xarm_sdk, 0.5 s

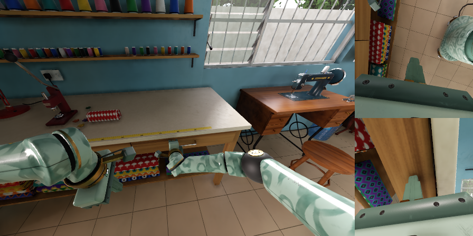R 705 -69 64, 94 0 -34, 34 -1 94, 0. L 411 127 223, 18 -12 -98, -98 -3 -18, 0. Base. Head -10 35. Camera 216 -16 587, 81 -14 -57, -17 -98 0
right.set_servo_cartesian([704.7, -68.8, 63.7, 110.0, -0.2, 89.8])
right.set_gripper_position(0)
left.set_servo_cartesian([411.1, 127.3, 223.4, -169.7, -7.2, -89.6])
left.set_gripper_position(0)
base.move(0.0, 0.0, 0.0)
head.move(-10.0, 35.0)

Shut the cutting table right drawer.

right.set_servo_cartesian([704.9, -68.9, 63.1, 109.9, -0.2, 89.8])
left.set_servo_cartesian([412.7, 128.0, 222.4, -169.8, -7.2, -89.5])
base.move(0.5, 0.2, 0.1)
head.move(-10.1, 35.0)
